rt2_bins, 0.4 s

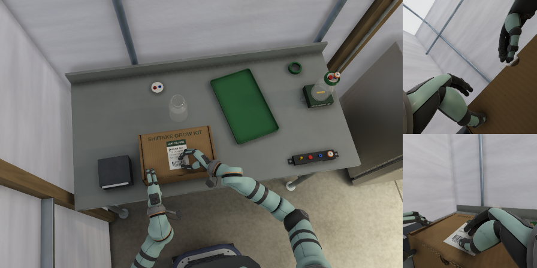R 549 42 123, 9 82 -56, 96 7 27, 16, tips 12 25 104, 18 53 105, 3 54 105. L 517 162 109, 81 4 -58, -58 -3 -81, 50, tips 13 -8 104, 18 -70 106, 3 -70 105. Base. Camera 236 82 1283, 33 -11 -94, -22 -98 4

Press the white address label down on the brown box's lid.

0 127 135 122 128 128 128 204 128 128 128 128 128 128 128 128 128 127 128 128 128 128 128 96 128 128 128 128 128 128 128 128 128 128 128 128
